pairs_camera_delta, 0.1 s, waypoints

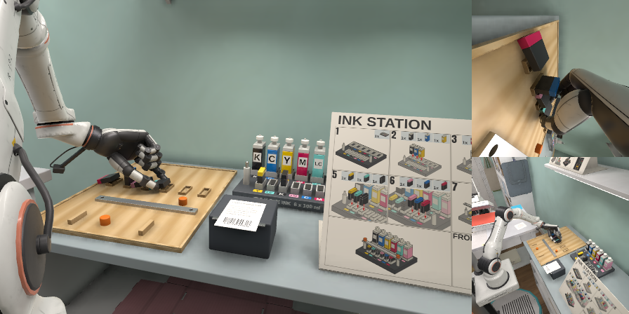R -221 66 873, 76 65 1, 21 -27 94, 22, tips 22 35 176, 22 95 178, 9 62 94, -14 58 84, -30 58 76. Base. Camera 347, 2 -96 -28

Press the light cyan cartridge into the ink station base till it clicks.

position x=+1 y=-33 z=-3 rotation rx=+1.6 ry=-2.5 rz=+8.1 grip=-14 thumb thumb_x=+1 thumb_y=+12 thumb_z=-2 index index_x=+1 index_y=-11 index_z=-3 middle middle_x=+0 middle_y=+2 middle_z=-4 ring ring_x=-1 ring_y=+3 ring_z=-4 little little_x=+0 little_y=+2 little_z=-4 | base forward=+0 left=+0 turn_left=+0.0
